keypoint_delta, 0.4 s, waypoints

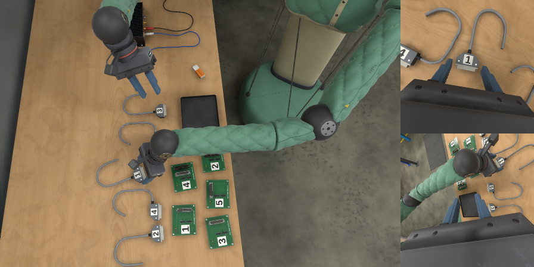R -149 791 445, 36 83 -42, -93 36 -8, 36. L -209 1070 283, -46 87 -18, -36 0 93, 67. Camera 1099, -1 93 37, 100 1 0

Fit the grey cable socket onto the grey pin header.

R501499500503499500495503500 L494513497499500499498500499
